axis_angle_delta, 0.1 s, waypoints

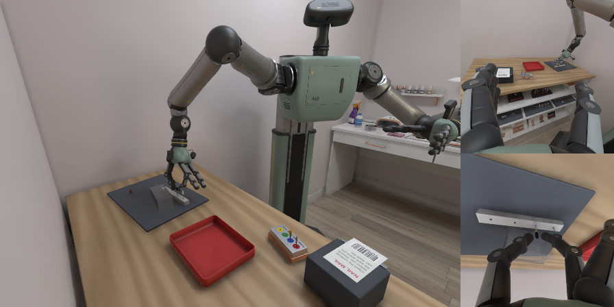R 205 -653 60, 30 -15 -94, 63 78 8, 12, tips 0 -16 145, 23 102 129, 0 14 147, -23 102 129. L 479 49 267, 0 -100 -7, -100 -1 5, 126, tips 0 76 145, 23 -74 147, 0 -74 147, -23 -74 147. Base. Camera 988 -640 453, -92 23 -33, 25 97 -1

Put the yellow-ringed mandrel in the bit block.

right position: 0.0 0.1 -0.2; rotation: -0.98 -0.17 0.06 0.3; gripper: 1.1; thumb: 0.0 0.2 0.0; index: 0.0 0.0 0.0; middle: 0.0 -0.2 0.0; ring: 0.0 0.0 0.0
left position: 0.0 0.0 0.0; rotation: -0.82 -0.57 0.05 0.1
base: 0.0 0.0 0.0
